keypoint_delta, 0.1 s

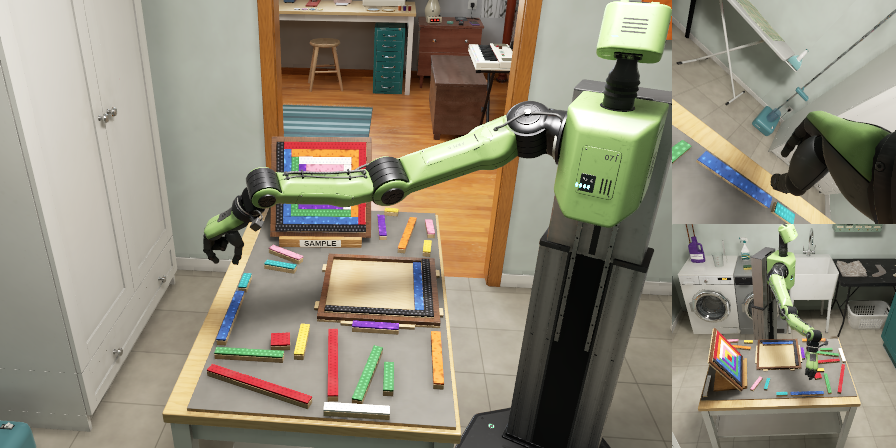R -253 764 1256, 2 98 18, -100 1 9, 17, tips 15 25 124, 15 69 125, 6 44 74, -10 40 66. Base. Camera 946, 0 47 88, 100 0 0

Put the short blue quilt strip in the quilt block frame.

R500519500t500500500i500500500m500500500r500500500
